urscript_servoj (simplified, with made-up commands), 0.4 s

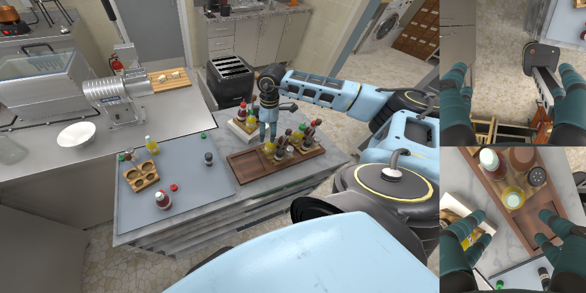R joints 64 80 -69 108 -99 95 66, 402 -416 147, -10 -13 -99, -78 63 0, 66, tips 18 -42 131, 19 41 131, -19 39 131, -19 -39 131. L joints 10 120 7 116 -56 92 -64, 356 359 357, 0 0 -100, 0 -100 0, 112, tips 19 66 131, 19 -66 131, -19 -66 131, -19 66 131. Torso joints 800. Base. Head -30 52. Camera 117 -38 613, 53 -31 -79, -50 -87 0
right: servoj([1.1145, 1.3942, -1.2035, 1.8812, -1.7361, 1.6668, 1.1549])
right: rq_move(104)
right: set_thumb([0.018, -0.042, 0.131])
right: set_index([0.019, 0.041, 0.131])
right: set_middle([-0.019, 0.039, 0.131])
right: set_ring([-0.019, -0.039, 0.131])
left: servoj([0.1815, 2.0919, 0.1226, 2.0304, -0.9696, 1.6075, -1.1157])
left: rq_move(0)
left: set_thumb([0.019, 0.066, 0.131])
left: set_index([0.019, -0.066, 0.131])
left: set_middle([-0.019, -0.066, 0.131])
left: set_ring([-0.019, 0.066, 0.131])
set_torso([0.800])
set_base([0.000, 0.000, 0.0000])
set_head([-0.5219, 0.9089])

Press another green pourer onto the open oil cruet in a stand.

right: servoj([1.1810, 1.1307, -1.2637, 1.7498, -1.8178, 1.6253, 0.7670])
right: rq_move(103)
right: set_middle([-0.019, 0.041, 0.131])
right: set_ring([-0.019, -0.042, 0.131])
left: servoj([0.1848, 2.0911, 0.1212, 2.0315, -0.9694, 1.6088, -1.1153])
set_base([0.000, 0.000, 0.0001])
set_head([-0.5206, 0.9082])
